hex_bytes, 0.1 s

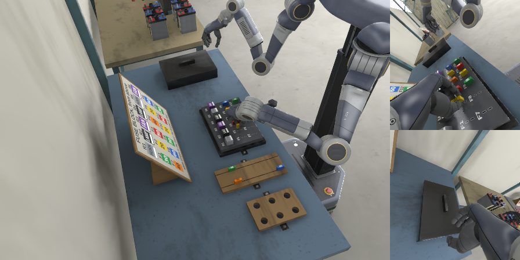R 20 826 1308, 0 100 -1, -96 0 30, 30, tips 15 25 124, 21 69 125, 4 69 125, -12 70 122, -28 72 109. L 114 914 830, 0 100 2, 30 2 -95, 4, tips 15 -37 124, 24 -55 126, 6 -56 125, -10 -43 56, -22 -41 51. Base. Camera 993, -6 75 66, 100 8 0

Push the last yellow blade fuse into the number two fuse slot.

800800800800800800AF28008008008008008008008008008008008008008008008008018197FE8037E2FFF800800800800800800800800800800800800800800800800800800
